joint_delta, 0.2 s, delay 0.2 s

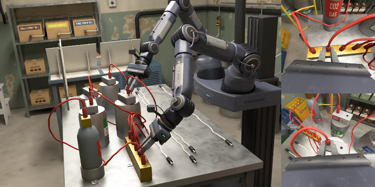R joints -42 52 -18 89 13 5 -19, 596 116 1038, 59 41 -69, 57 -82 0, 15. L joints 0 66 -60 83 -69 -52 65, 628 428 892, 70 -12 -70, -17 -99 0, 15. Torso joints 580. Base. Camera 850 1438 1447, -21 -93 -31, -97 25 -7

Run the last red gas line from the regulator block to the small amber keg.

R507506507497498503497485 L503504503499502500498485 B500500500
